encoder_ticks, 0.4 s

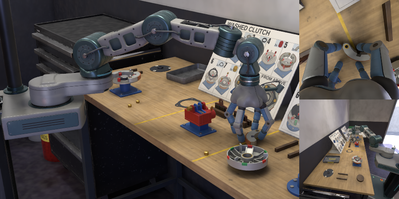R joints 7 31 62 47 1 71 103, 639 -353 21, 0 0 -100, -79 -61 0, 67, tips 0 -43 157, 43 0 158, 0 43 158, -43 0 158. Torso joints 588. Base. Camera 26 -1599 654, 22 91 -35, 97 -25 -5
2130,2403,2754,2578,2056,2860,3223,67,0,-43,157,43,0,158,0,43,158,-43,0,158,588,0,0,2048

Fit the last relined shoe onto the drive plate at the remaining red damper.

2130,2404,2754,2579,2056,2859,3223,43,0,-31,157,31,0,158,0,30,158,-30,0,158,588,0,0,2048
